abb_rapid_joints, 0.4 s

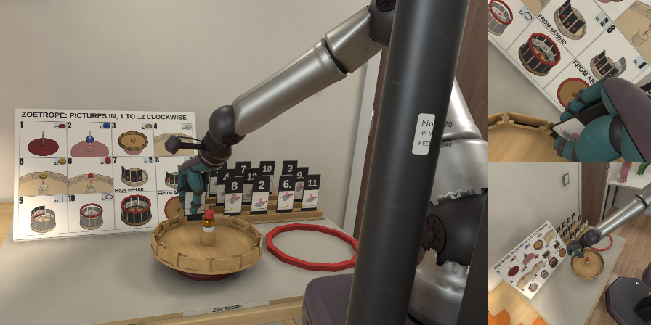R joints -10 42 41 98 -81 28 72, 512 360 103, 2 0 -100, 87 49 2, 17, tips 15 30 124, 21 63 125, 4 62 125, -12 63 122, -28 65 109. Torso joints 667. Base. Camera -407 314 460, 96 -7 -26, -5 -100 8
MoveAbsJ [-9.6,42.2,40.7,97.8,-81.4,28.5,72.2], vmax, fine, tool0;
g_MoveTo 17.4;
Set_thumb [15.2,30.3,124.2];
Set_index [20.9,63.2,125.5];
Set_middle [3.6,62.3,125.2];
Set_ring [-12.5,63.4,121.8];
Set_little [-28.0,65.3,109.4];
Set_torso [666.9];
Set_base [0.0,0.0,0.0];

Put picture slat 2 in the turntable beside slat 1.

MoveAbsJ [-5.5,38.2,46.8,96.1,-70.9,32.8,61.4], vmax, fine, tool0;
g_MoveTo 18.0;
Set_thumb [14.7,29.8,124.2];
Set_index [20.9,63.9,125.0];
Set_middle [3.6,62.8,124.9];
Set_ring [-12.5,63.7,122.0];
Set_little [-27.9,65.4,109.4];
